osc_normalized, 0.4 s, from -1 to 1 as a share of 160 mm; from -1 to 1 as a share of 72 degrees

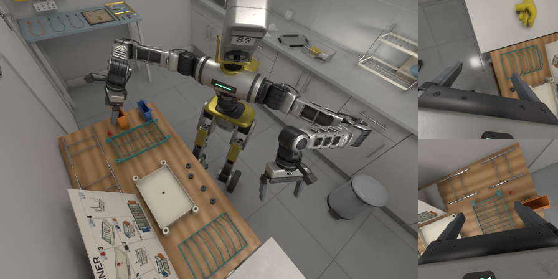R 425 -366 254, 35 -24 -91, -57 -82 0, 110. L 427 363 254, 35 24 -91, 57 -82 0, 110. Base. Camera 764 232 852, -56 -23 -79, -46 88 7

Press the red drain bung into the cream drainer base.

[0.000, 0.000, 0.000, 0.000, 0.000, 0.000, -1.00, -0.003, 0.003, 0.001, 0.000, 0.000, 0.000, -1.00, -0.001, 0.000, -0.077]
